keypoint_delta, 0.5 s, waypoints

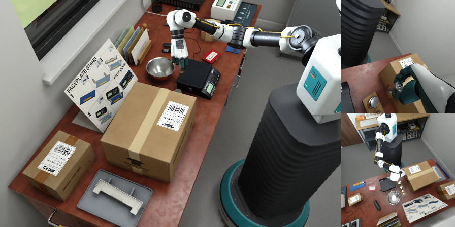R 50 998 1072, -1 100 -1, 16 -1 -99, 17, tips 14 31 125, 24 62 125, 6 63 125, -10 43 56, -22 42 51. Base. Camera 1284, -1 79 62, 100 1 0

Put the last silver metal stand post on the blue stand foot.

R500500500504499485499499515t502523492i498488496m499488495r500500500l501500500 B462472465
